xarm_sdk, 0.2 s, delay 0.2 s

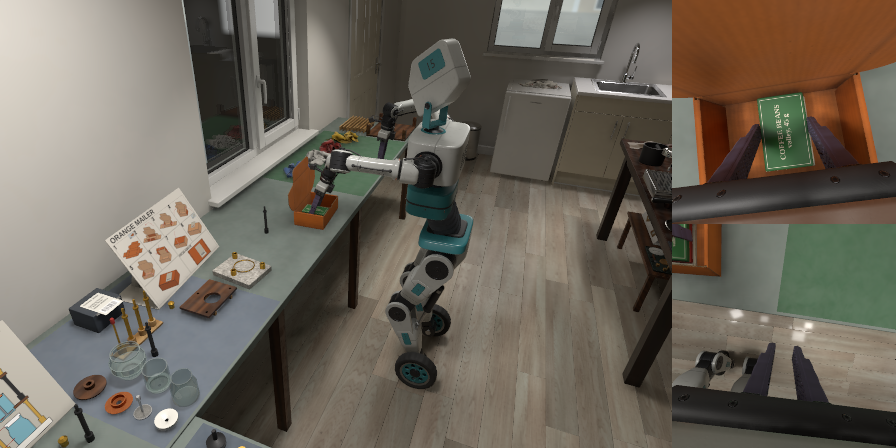R 358 -264 212, 13 0 -99, 0 -100 0, 28. L 579 54 43, 35 2 -94, 7 -100 0, 74. Base. Camera -216 1752 1064, 32 -80 -51, -93 -38 1
right.set_servo_cartesian([358.4, -263.5, 211.8, 180.0, -7.7, 0.1])
right.set_gripper_position(183)
left.set_servo_cartesian([579.5, 53.9, 42.7, 180.0, -20.3, 4.2])
left.set_gripper_position(490)
base.move(0.0, 0.0, 0.0)

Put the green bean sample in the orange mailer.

right.set_servo_cartesian([358.7, -263.6, 211.4, 180.0, -7.7, 0.1])
left.set_servo_cartesian([578.9, 54.7, 39.8, 180.0, -20.2, 4.2])
left.set_gripper_position(591)
base.move(-0.1, 0.0, 0.0)
